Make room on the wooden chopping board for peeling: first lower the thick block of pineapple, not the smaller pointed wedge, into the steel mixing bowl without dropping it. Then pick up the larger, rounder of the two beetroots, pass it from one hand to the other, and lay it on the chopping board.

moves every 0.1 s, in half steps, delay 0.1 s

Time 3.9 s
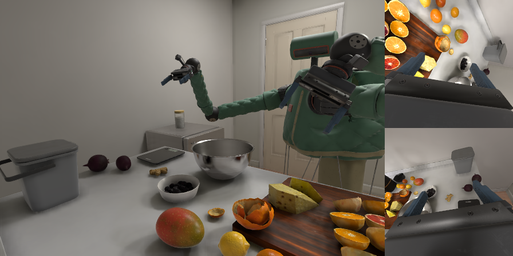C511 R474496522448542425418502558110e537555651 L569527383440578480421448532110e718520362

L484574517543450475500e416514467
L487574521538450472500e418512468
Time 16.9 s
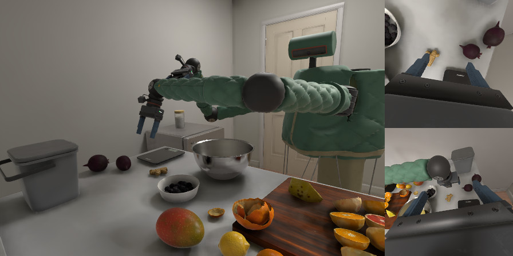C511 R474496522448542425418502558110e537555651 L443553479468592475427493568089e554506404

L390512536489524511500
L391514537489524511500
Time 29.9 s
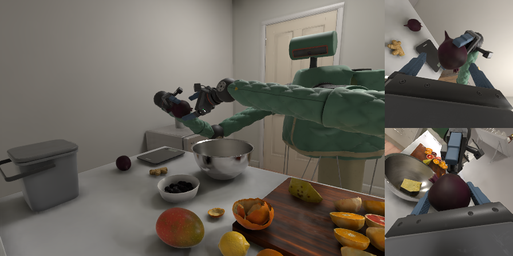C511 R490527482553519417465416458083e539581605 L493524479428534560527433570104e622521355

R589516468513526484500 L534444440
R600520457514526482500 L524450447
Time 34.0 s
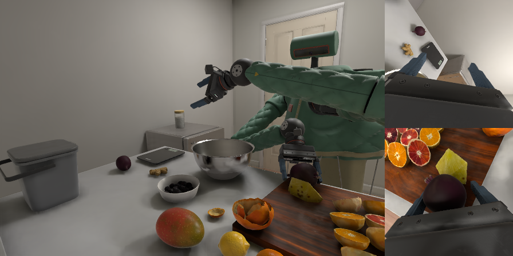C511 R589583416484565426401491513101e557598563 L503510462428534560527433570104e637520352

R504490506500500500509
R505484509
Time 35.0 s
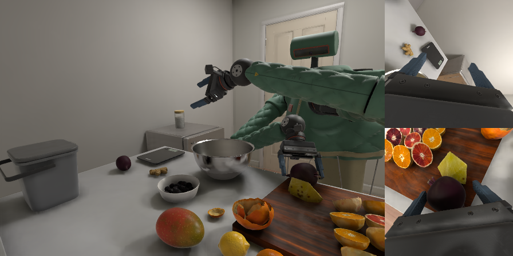C511 R590580417484565426401491513110e556597563 L503510462428534560527433569104e637520352

R508458527
R513432542
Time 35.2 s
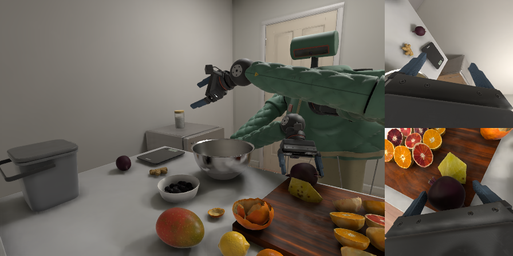C511 R590578418484565426401491513110e556597563 L503510462428534560527433569104e637520352

R514416549
R512408548
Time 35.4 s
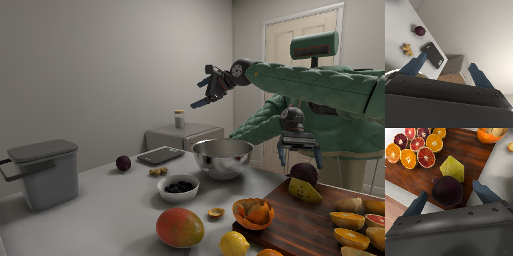C511 R591571423484565426401491513110e554595564 L503510462428534560527433569104e637520352

R509414545
R507430535e470446500
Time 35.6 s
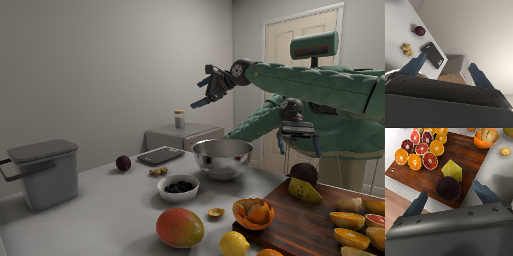C511 R592562428484565426401491513110e552591564 L503510462428534560527433570104e637520352

R507448525e463436506
R503470514e473454508
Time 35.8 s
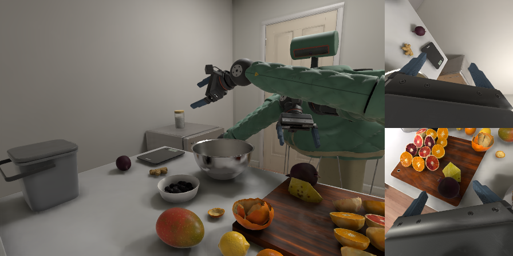C511 R593555431484565426401491513110e549586564 L503510462428534560527433569104e637520352

hold
hold
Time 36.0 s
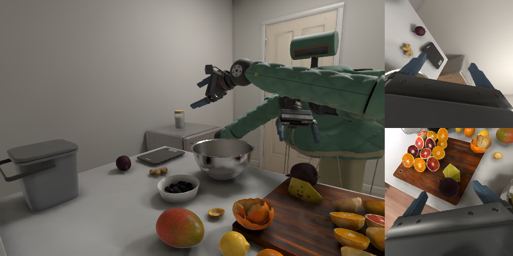C511 R593553432484565426401491513110e546580564 L503510462428534560527433569104e637520352

R504498502
hold
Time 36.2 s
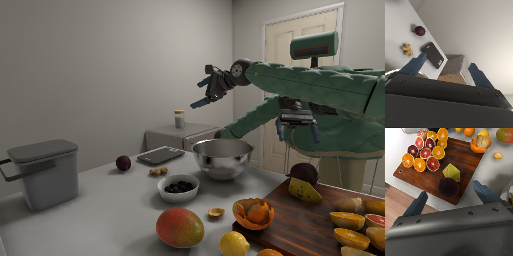C511 R593553432484566426401491513110e545580565 L503510462428534560527433569104e637520352

hold
hold
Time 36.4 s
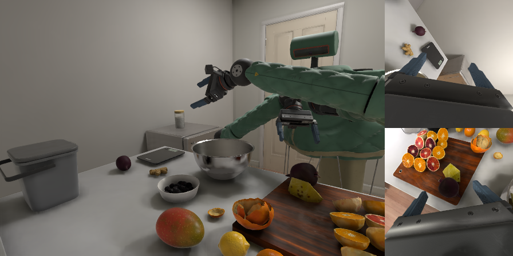C511 R593553432484566426401491513110e545580564 L503510462428534560527433569104e637520352

hold
hold
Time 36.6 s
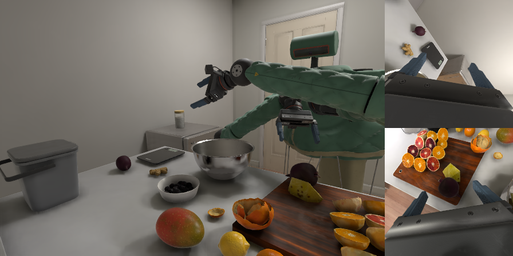C511 R593553432484565426401491513110e545580565 L503510462428534560527433570104e637520352

hold
hold
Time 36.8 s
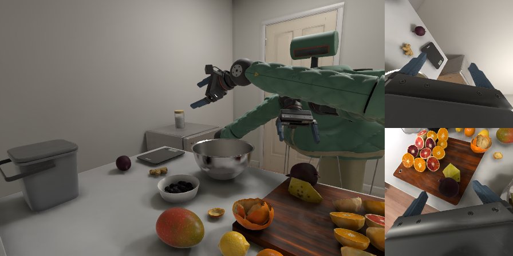C511 R593553432484565426401491513110e545580565 L503510462428534560527433570104e637520352

done
